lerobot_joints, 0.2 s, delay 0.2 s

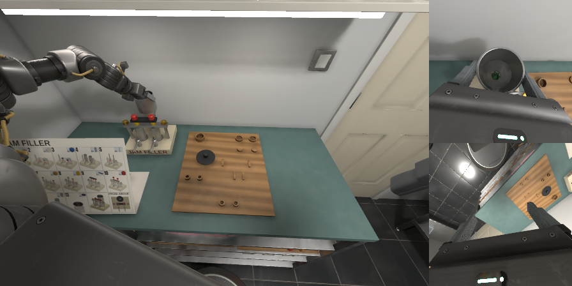R joints 150 41 -78 139 -68 58 -137, 265 -182 488, 11 16 -98, 20 96 18, 110. L joints 114 67 -123 83 -43 -5 -67, 645 592 239, 64 7 -77, 11 -99 0, 90. Torso joints 813. Base. Head 21 46. Camera 124 30 649, 64 25 -72, 36 -93 0
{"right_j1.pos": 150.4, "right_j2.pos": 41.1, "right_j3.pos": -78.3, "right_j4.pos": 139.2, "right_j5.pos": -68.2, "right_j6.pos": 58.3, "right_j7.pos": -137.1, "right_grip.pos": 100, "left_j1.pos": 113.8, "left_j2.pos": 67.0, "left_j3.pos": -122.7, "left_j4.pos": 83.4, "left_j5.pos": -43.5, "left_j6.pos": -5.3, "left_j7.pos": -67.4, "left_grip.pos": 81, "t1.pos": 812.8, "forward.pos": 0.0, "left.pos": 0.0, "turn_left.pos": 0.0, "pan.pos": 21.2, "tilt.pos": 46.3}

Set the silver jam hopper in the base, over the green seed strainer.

{"right_j1.pos": 150.4, "right_j2.pos": 41.2, "right_j3.pos": -78.2, "right_j4.pos": 139.3, "right_j5.pos": -68.1, "right_j6.pos": 58.4, "right_j7.pos": -137.0, "right_grip.pos": 100, "left_j1.pos": 113.4, "left_j2.pos": 67.3, "left_j3.pos": -122.7, "left_j4.pos": 83.7, "left_j5.pos": -43.1, "left_j6.pos": -5.5, "left_j7.pos": -67.5, "left_grip.pos": 72, "t1.pos": 813.0, "forward.pos": 0.0, "left.pos": 0.0, "turn_left.pos": 0.0, "pan.pos": 21.1, "tilt.pos": 46.3}
